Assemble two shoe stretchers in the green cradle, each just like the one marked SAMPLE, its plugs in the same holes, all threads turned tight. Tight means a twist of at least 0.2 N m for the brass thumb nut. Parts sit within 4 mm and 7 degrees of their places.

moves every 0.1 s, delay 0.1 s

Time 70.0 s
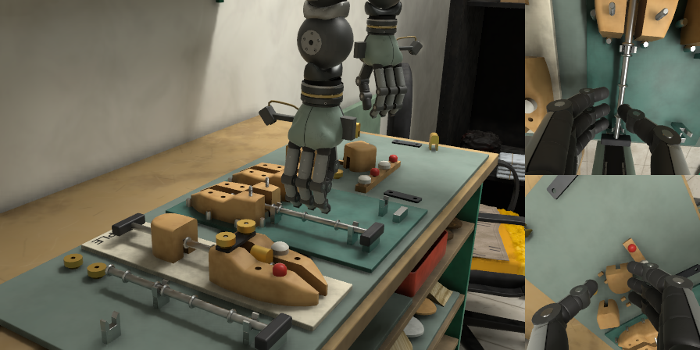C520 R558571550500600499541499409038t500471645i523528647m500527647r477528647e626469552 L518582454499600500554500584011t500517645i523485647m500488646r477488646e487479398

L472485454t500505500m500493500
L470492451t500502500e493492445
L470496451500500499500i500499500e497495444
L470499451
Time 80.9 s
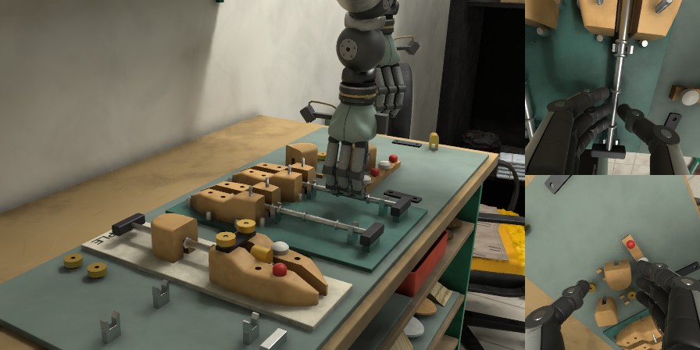C520 R556570548500600499542499409063t500459645i523540647m500540647r477540647e624469551 L537589484500600500550500587007t500515645i523487647m500490646r477490647e505482428

R496499494 L486450487500465500500t500505500m500493501r500492500e487474479
R495499494501499500500 L475455480500456499500t500504500m500494501e486470473
R495499494 L466464474500451499500e484470466
R495500493500499500500 L462476470500450499500m500498500e483478463
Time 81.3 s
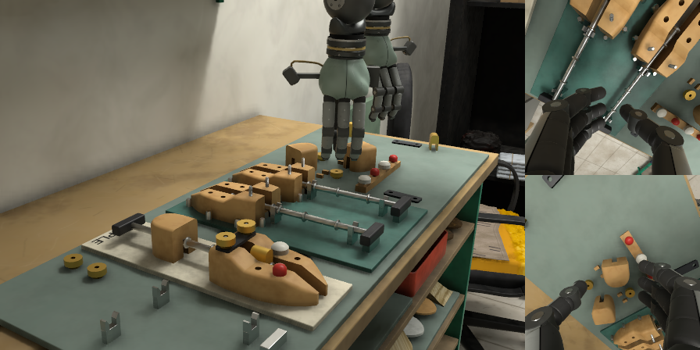C520 R554571547501600500543500410066t500457645i523542647m500541647r477542647e621469551 L529570478500600500497500600018t500519645i523482647m500484647r477483647e499470418

R495501493500498500500 L461486469500450499500e482492463
R496503494 L461493470500449500500e484496465
R496504494500498500500 L462497471500449500500e487497467
R497506495 L463499472500449500500e488502469
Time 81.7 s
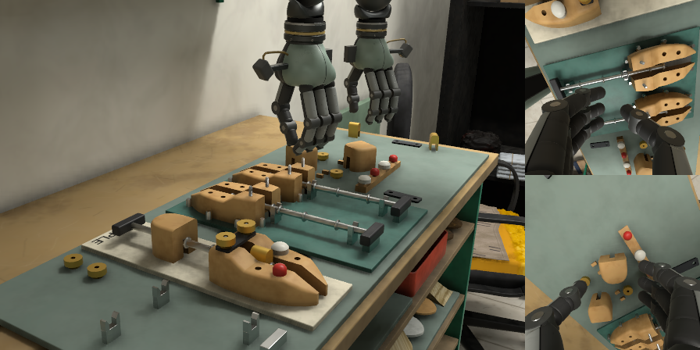C520 R552572544501600500545499411067t500457645i523542647m500541647r477542647e619469551 L512564466500600501429499571019t500519645i523482647m500482647r477482647e492464402

R498507496500498500500 L464499472500449499500e488508469
R498507497 L465499472500450499500e491503470
R498507497500498500500 L464500472500449500500e494498472
R499507497 L464499472500449500500e495502474
